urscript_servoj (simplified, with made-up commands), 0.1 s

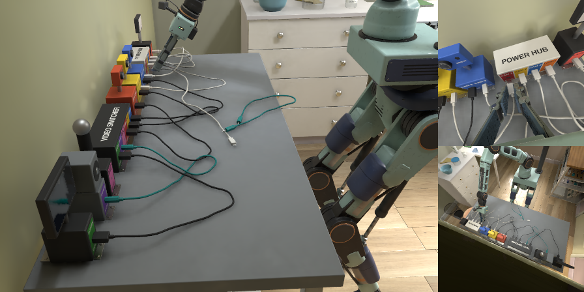R joints 42 53 25 92 -26 8 -6, 679 -220 850, 56 0 -83, -1 -100 0, 15. Torso joints 359. Base. Camera 516 1093 1313, -2 -86 -51, -100 3 -2
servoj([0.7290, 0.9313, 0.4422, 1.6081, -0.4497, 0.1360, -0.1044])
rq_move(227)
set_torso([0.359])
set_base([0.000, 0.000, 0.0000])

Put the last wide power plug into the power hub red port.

servoj([0.7611, 0.9512, 0.4821, 1.5935, -0.4601, 0.1478, -0.1318])
rq_move(254)
set_base([0.000, 0.000, 0.0001])
